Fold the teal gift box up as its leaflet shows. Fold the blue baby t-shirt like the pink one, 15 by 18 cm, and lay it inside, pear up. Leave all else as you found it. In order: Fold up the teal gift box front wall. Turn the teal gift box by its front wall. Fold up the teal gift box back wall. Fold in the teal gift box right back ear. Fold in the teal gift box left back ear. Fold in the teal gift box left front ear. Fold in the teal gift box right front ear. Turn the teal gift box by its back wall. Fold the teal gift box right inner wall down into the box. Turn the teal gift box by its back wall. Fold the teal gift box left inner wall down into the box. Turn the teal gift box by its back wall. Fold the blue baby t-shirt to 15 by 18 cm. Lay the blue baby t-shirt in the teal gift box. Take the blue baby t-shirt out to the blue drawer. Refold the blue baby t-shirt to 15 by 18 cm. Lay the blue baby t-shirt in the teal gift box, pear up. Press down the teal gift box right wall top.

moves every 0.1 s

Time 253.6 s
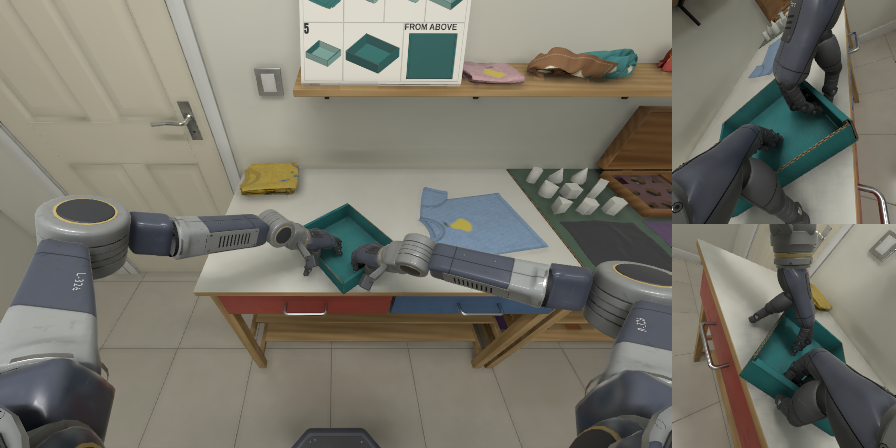C546 R518654349499600501440498580003t515541622i520559624m504560623r488560620l473561609e602583292 L491656362500600500421500438096t515512623i521394624m504394625r488394622l472396602e415567308 E500546

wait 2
Rt504529484i499481491m500493497
Lm499496500
hold
Rt503529485i495483492m500494497
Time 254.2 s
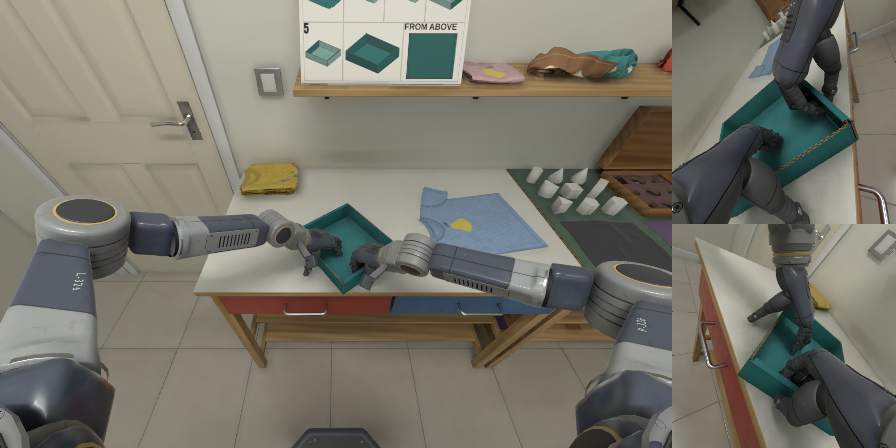C546 R519654349499600502440498580003t517540622i525558624m505559623r488560620l473561609e602583292 L490656362500600500421500438096t515512623i521394624m504394625r488394622l472396602e414567308 E500546

hold
Rt503528485
hold
Rt505529485i501481491 Lm499497501
hold
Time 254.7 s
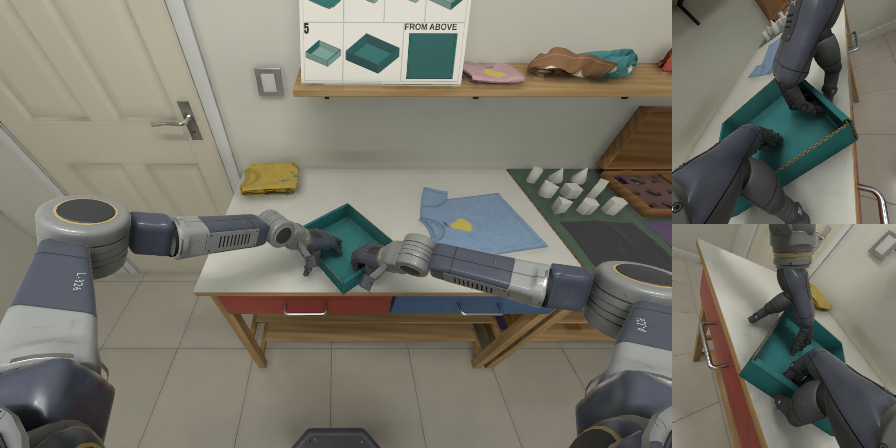C546 R519654349499600502440498580003t515541622i521559624m504560623r488560620l473561609e602583292 L490656362499600500421500438096t515512623i521394624m504393625r488394622l472396602e415567308 E500546

hold
Rt503529485i495483492r500497499
hold
Lm499497502
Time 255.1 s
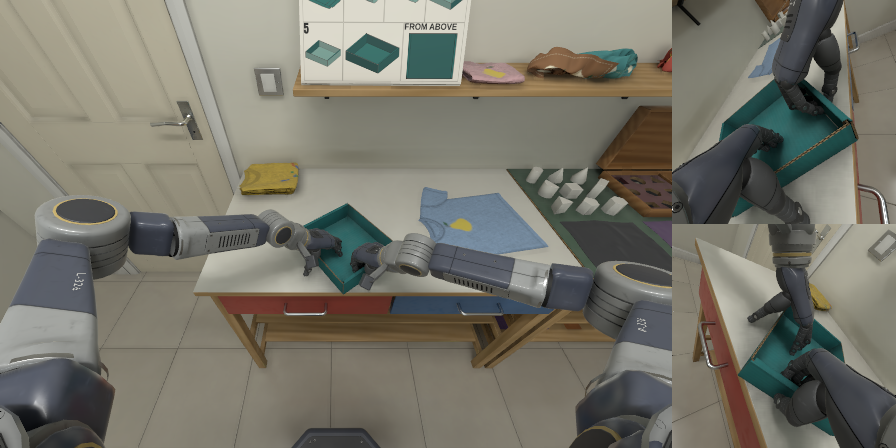C546 R519654349499600502440498580004t516540622i521559624m504559623r488560620l473561609e602583292 L490656362500600500421500438096t515512623i521394624m504393625r488394622l472396602e414567308 E500546

hold
Ri500481491
Lm499497501
hold
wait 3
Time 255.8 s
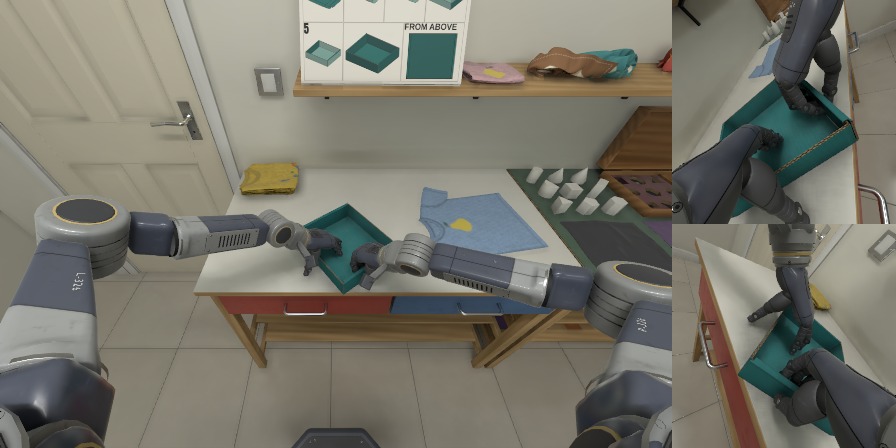C546 R519654349499600502440498580004t516540622i524558624m504559624r488560621l473561609e602583292 L490656362500600500421500438096t515512623i521394624m504394625r488394622l472396602e414567308 E500546

Rt503528486i496482492m500494498
Lm499496500
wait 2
Rt503526487m500495498
Ri496483492
Rt502525487
Rt502525488 Lm499497501
hold
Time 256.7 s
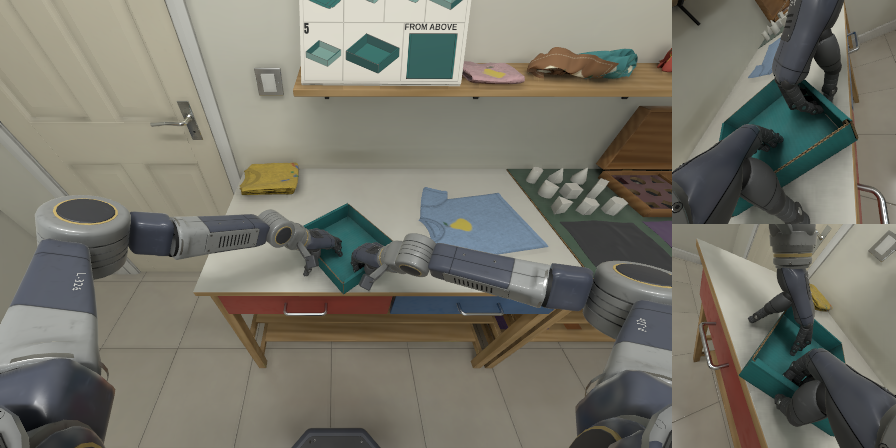C546 R519654349499600502440498580004t515540622i519559624m504560624r488560621l473561609e602583292 L491656362500600500421500438096t515512623i521394624m504393625r488394622l472396602e415567308 E500546

Rt504526487i501482492
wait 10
Lm499498502
hold
R500502501499500499500
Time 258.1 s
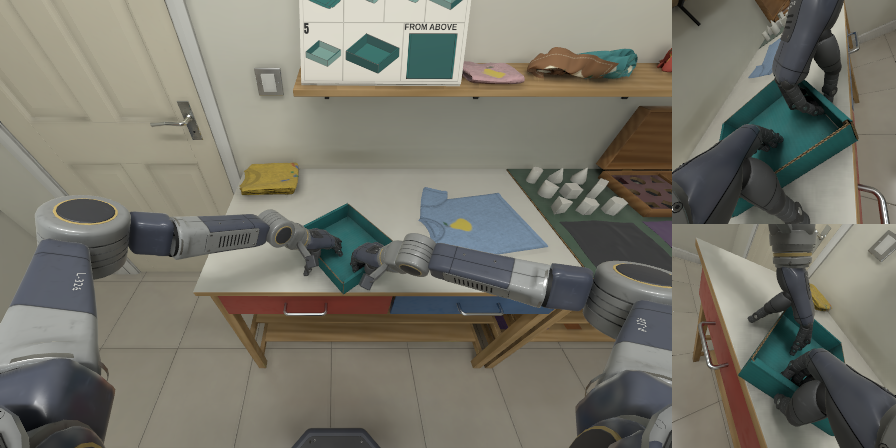C546 R519654349499600502440498580004t516540622i522558624m504559624r488560620l473561609e602583292 L491656362500600500421500438096t515512623i521394624m504394626r488394622l472396602e415567308 E500546

R500504501498500499500
R500505501498500499500
R500506501498500498500
R500508501498500498500
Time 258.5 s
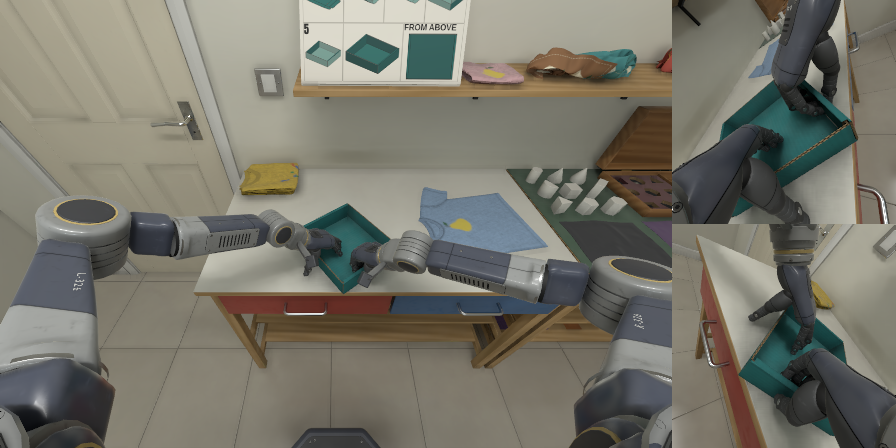C546 R519654350501600500440501580004t516540622i522558624m504559623r488559620l473560609e601582294 L490656363500600501421500438096t515512623i521394624m504393626r488394622l472396602e415567308 E500546

R500509501497500498500 Lm499498500
R501510501
R501511501497500499500t503527486i498482492 Lm500498500
Rt504531483i498484494m501494498r500498500
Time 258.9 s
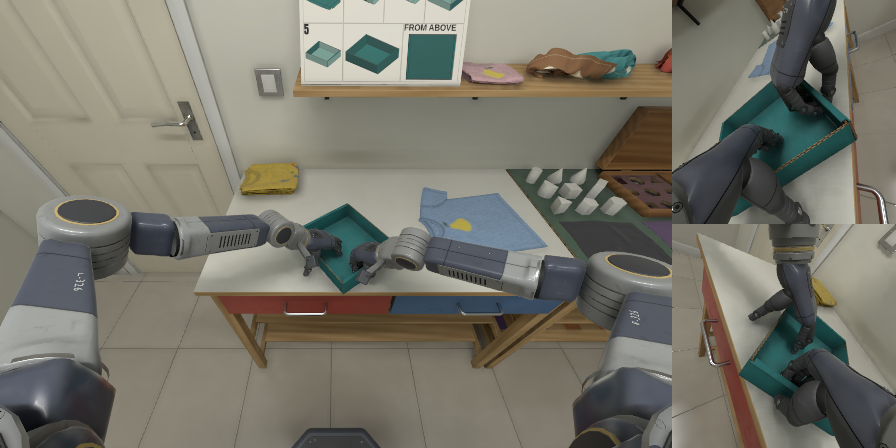C546 R519654350502600497440504580003t516540622i522558624m504559623r488559620l473560609e600581296 L490656363499600500421500438096t515512623i521394624m504392625r488394622l472396602e415567309 E500546

hold
R501511500499500499500
Lm500500502
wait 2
Rt503521490i499489496m500496499
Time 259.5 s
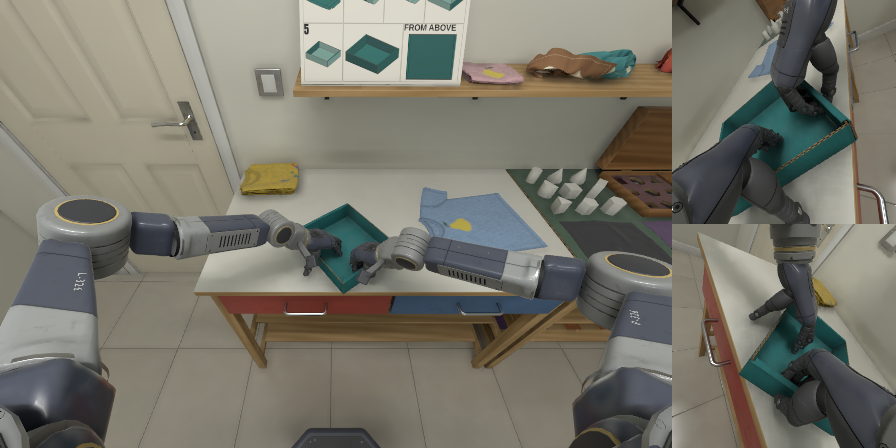C546 R519654350503600497439504579003t516541622i522559624m505559623r488560621l473560609e600581296 L490656363499600500421500438096t515512623i521394624m504393625r488394622l472396602e415567309 E500546

R501510501t501507498i500497499m500499500r500499500
R501509501t500499500i500501500m500501500r500501500l500501500e497499503 Lm500500502
R501508500
R500503500t500499500i500502500m500502500r500502500l500503500
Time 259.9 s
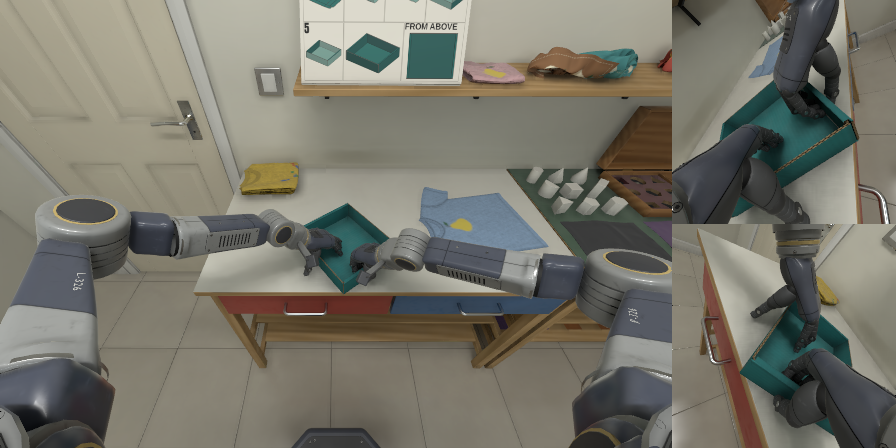C546 R519656349503600496440505579008t516538623i522560624m504560624r488560621l473561609e600580295 L491656362500600500421500438096t515512623i521394624m505394625r488394622l472396602e415567308 E500546

R500497500i500501500m500501500l500502500
R500493500t500492500i500507500m500507500r500507500l500509500
R500490499t500491500r500505500l500507500 Lm499499501
R500489499t499487501i499508501m500509501r500508501l500509500
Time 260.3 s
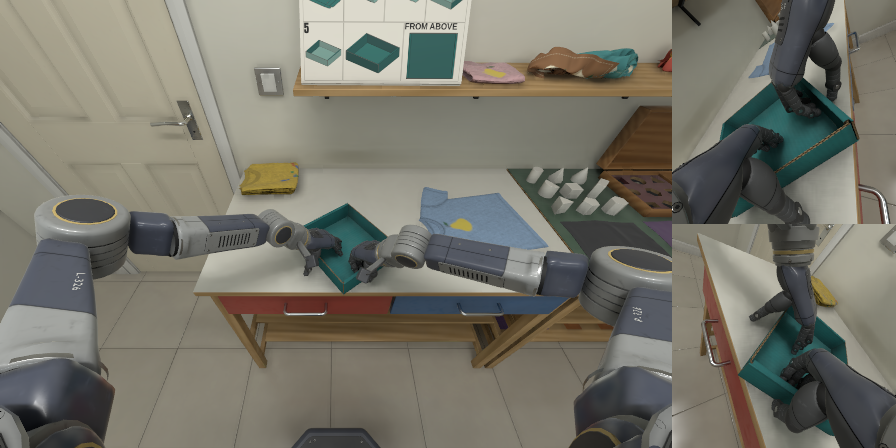C546 R519652349503600496440505580022t516530623i522567624m504567624r488566621l473569609e600579295 L491656362500600500421500438096t515512623i521394624m504394625r488394622l472396602e415567308 E500546

R500489500m500505501 Lm499499501
R500493501r500504500
R500498500t500498501i500501500m500501501
Ri500501500 Lm499498501
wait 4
R501501501
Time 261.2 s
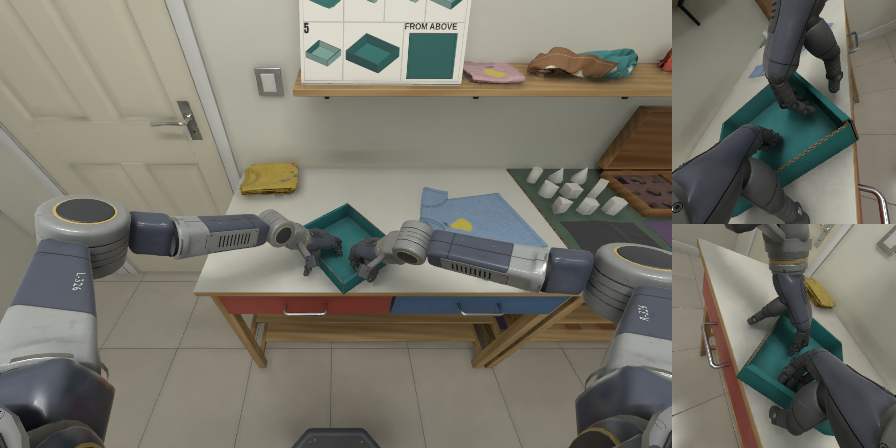C546 R519650349503600496440505580034t515523625i521571625m504572625r488571621l473574609e601577296 L491656362500600500421500438096t515512623i521394624m504394625r488394622l472396602e415567308 E500546

hold
hold
hold
R501495501
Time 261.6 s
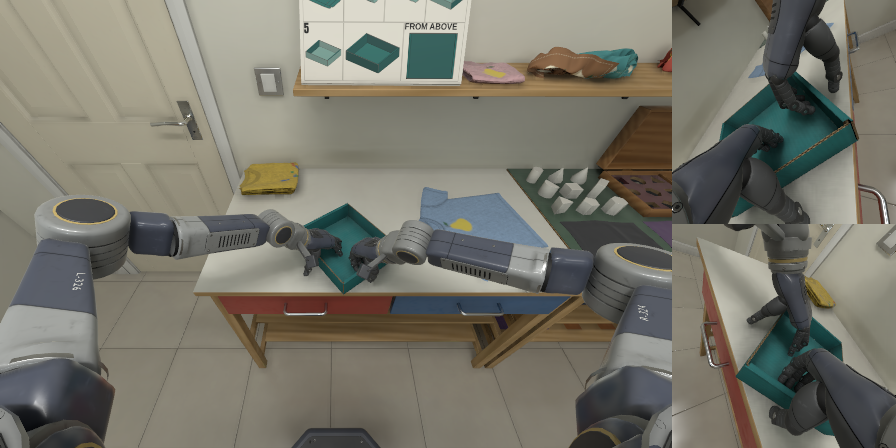C546 R519650349503600496440505580034t515523625i521571625m504572625r488571621l473574609e601577295 L491656362500600500421500438096t515512623i521394624m504394625r488394622l472396602e415567308 E500546

R502490501501500501500
R504487502502500501500
R504487502502500501500 Lm498498501
R505487501502500501500e506490497
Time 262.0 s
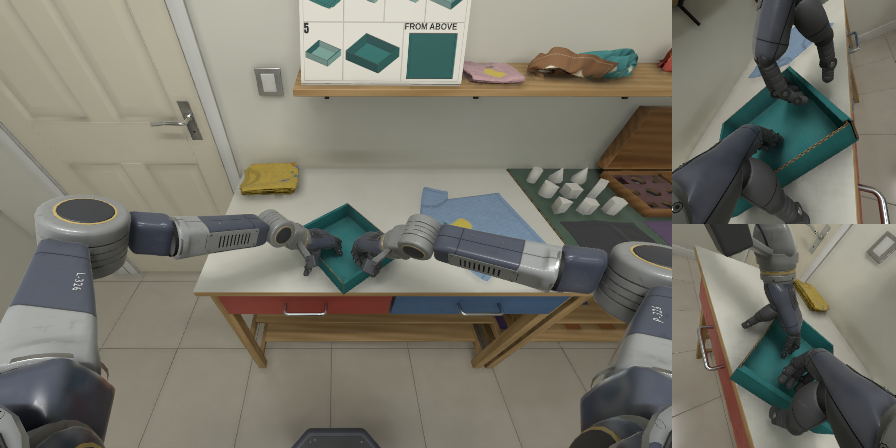C546 R520644350502600499439502580034t515523625i521571625m504572625r488571621l473574609e603575294 L491656362500600500421500438096t515512623i521394624m504394625r488394622l472396602e415567308 E500546

R506488500501500502500e506491496
R507490499501500501500
R509493498
R509498497
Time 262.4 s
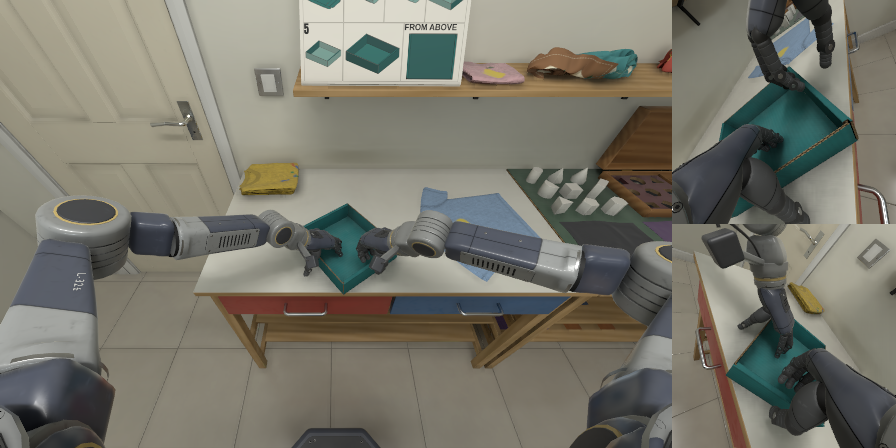C546 R524640349501600500440500580034t515523625i521571625m504572625r488571621l473574609e606572292 L491656362500600500421500438096t515512623i521394624m504394625r488394622l472396602e415567308 E500546

R509501496 Lm499498501
R507505496
R505508497
R503508498
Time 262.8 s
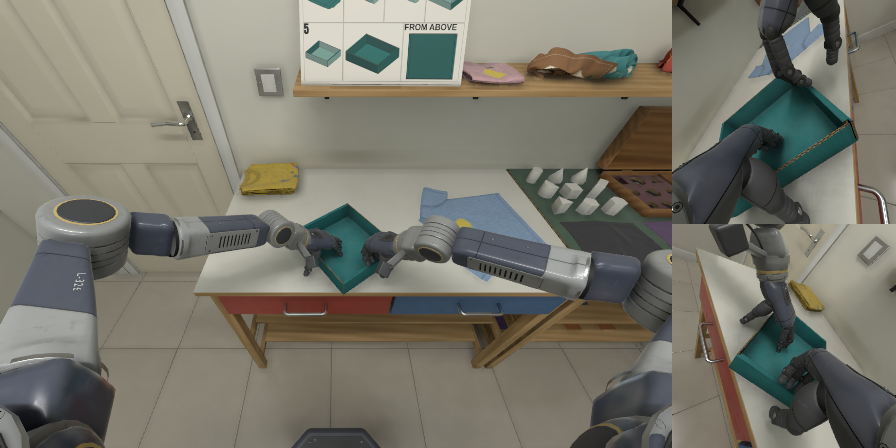C546 R526643348501600500439500580034t515523625i521571625m504572625r488571621l473574609e608573289 L491656362500600500421500438096t515512623i521394624m504394625r488394622l472396602e415567308 E500546

R502506499
R501506500
R501508499
R502510499
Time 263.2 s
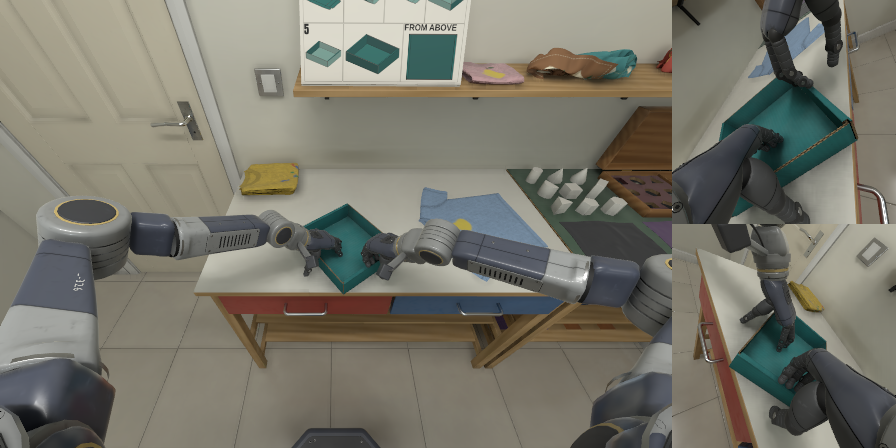C546 R526643348500600501439499580033t515523625i521570625m504571625r488571621l473574609e609574289 L491656362499600500421500438096t515512623i521394624m504393625r488394622l472396602e415567308 E500546

R502512498
R503514498i500502501
R503516497m499501500
Lm500499502
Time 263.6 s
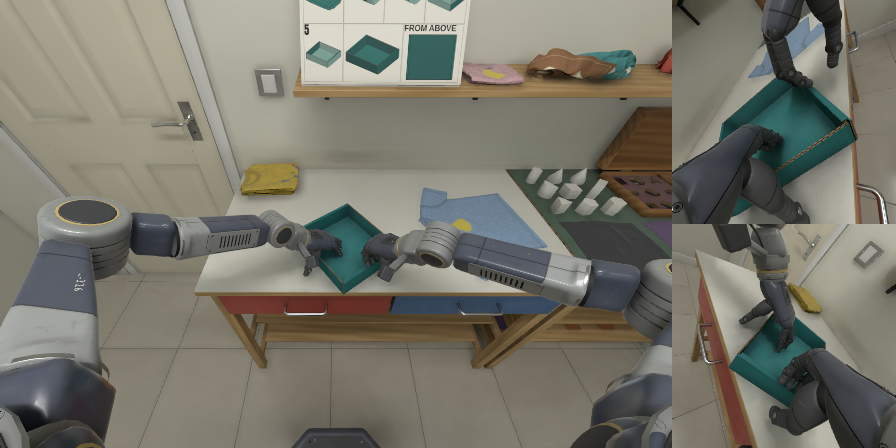C546 R526644348498600503439496580032t515523625i520570624m504570625r488571621l473574609e609576288 L491657363499600500421500438096t515512623i521394624m504393625r488394622l472396602e415567309 E500546

Ri501503502
Ri501503502m500501501 Lm500500502
Ri501504502
R503515498m500502501
R502511498
R501507499i501505502
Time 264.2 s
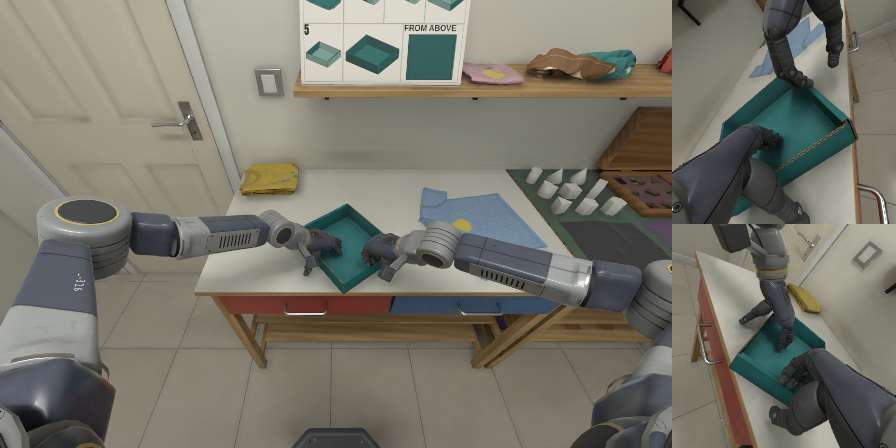C546 R526643348498600503440497580033t515523625i521570625m504571625r488571621l473574609e609576288 L490656363500600501421500438096t515512623i521394624m504393625r488394622l472396602e415567309 E500546

R500504501e496494507 Lm500500501
R499501502e496493507
R498500503m500499500e496496506
R498500503e497498504
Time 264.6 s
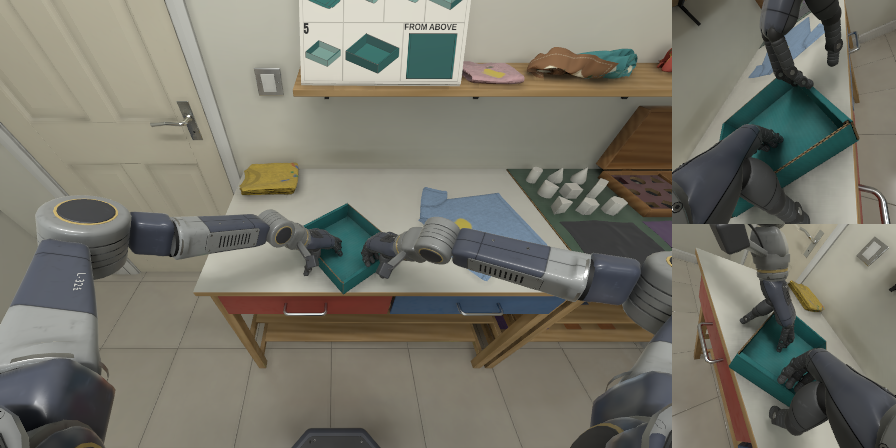C546 R526643348500600501439499580034t515523625i521571626m504572626r488571621l473574609e608573289 L490656362500600500421500438096t515512623i521394624m504394625r488394622l472396602e414567308 E500546

R499503501e498501502
R500506500i500504500e499502501
R501507499i499499499e499501501
R501509498i499497499 Lm499499502
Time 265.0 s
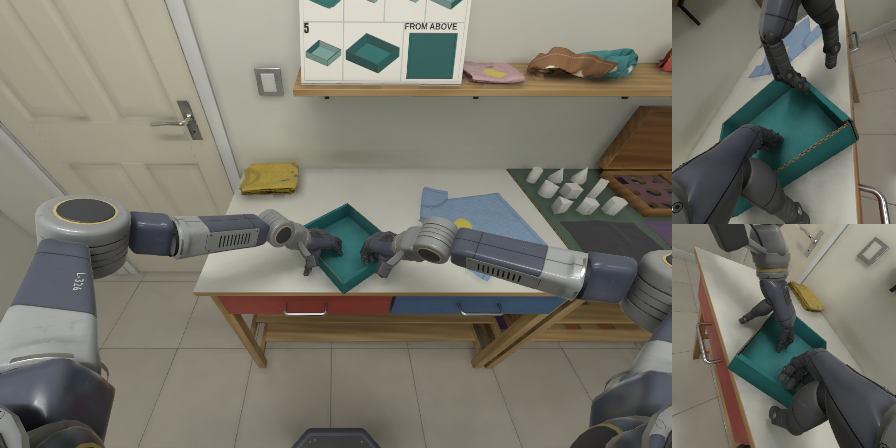C546 R526643349500600501439499580035t515523625i521574626m504570624r488571621l473574609e608573289 L491656362500600500421500438096t515512623i521394624m504394625r488394622l472396602e415567308 E500546

R502511498
R503512497m501502502
R503514496
R503516496i500498499m501503503 Lm499500501
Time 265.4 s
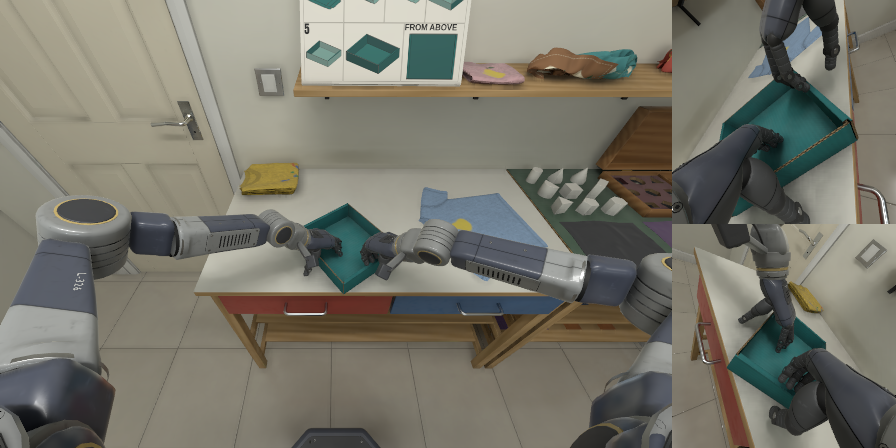C546 R526644349500600503439497579034t515523625i521573626m504570623r488571621l473574609e608575289 L491656363500600500421500438096t515512623i521394624m504393625r488394622l472396602e415567308 E500546

hold
Ri500497500m500504505
hold
Ri500497500m500505506
hold
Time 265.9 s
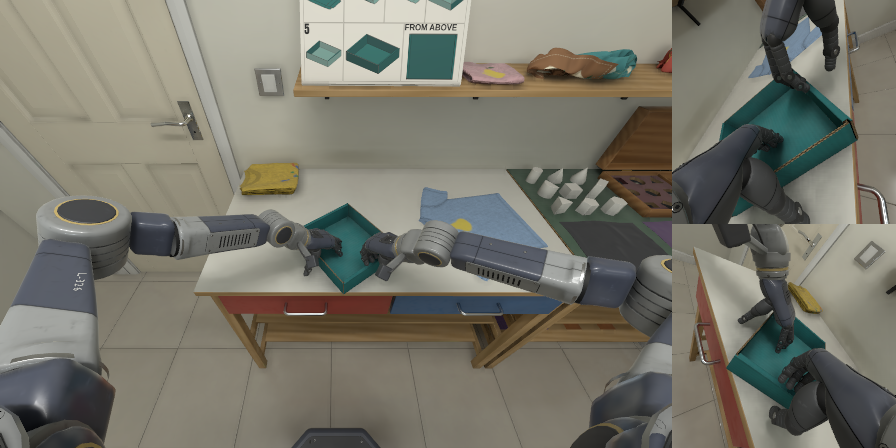C546 R526644349499600504439497579033t515523625i521572626m504569623r488571621l473574609e608575289 L491656363500600500421500438096t515512623i521394624m504393625r488394622l472396602e415567308 E500546

R503510496m500506507
R502505497
R502501498m500507506
R501499498i500501500m500506504
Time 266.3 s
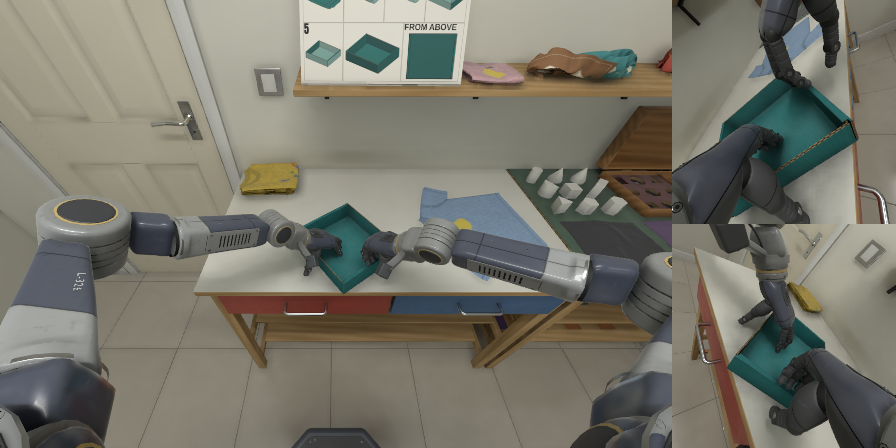C546 R526642349500600502439498580033t515523625i521570625m504571627r488571621l473574609e608574289 L491656363500600500421500438096t515512623i521394624m504394625r488394622l472396602e415567308 E500546

R500500499m500506502
R500502500
R500504499m500504500
R501506499m500505500
